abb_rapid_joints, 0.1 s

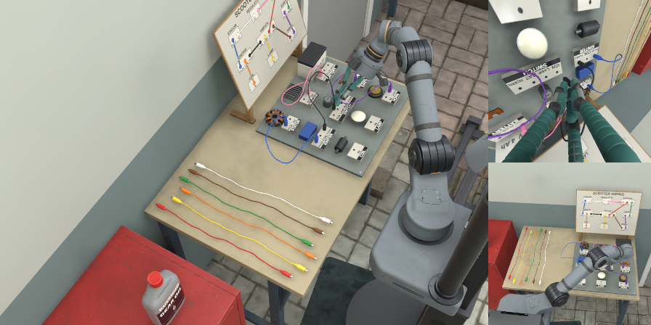R joints 67 -15 53 71 11 87 -125, 506 -362 93, 33 50 -80, -57 78 25, 9. Torso joints 770. Base. Camera 2 911 1653, 34 -46 -82, -85 -52 -6
MoveAbsJ [67.2,-15.4,52.9,70.9,11.1,86.7,-124.8], vmax, fine, tool0;
g_MoveTo 9.0;
Set_torso [770.2];
Set_base [0.0,0.0,0.0];

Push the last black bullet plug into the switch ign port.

MoveAbsJ [67.2,-15.5,53.2,72.6,12.5,84.0,-124.6], vmax, fine, tool0;
g_MoveTo 8.7;
Set_base [0.0,-0.1,0.0];
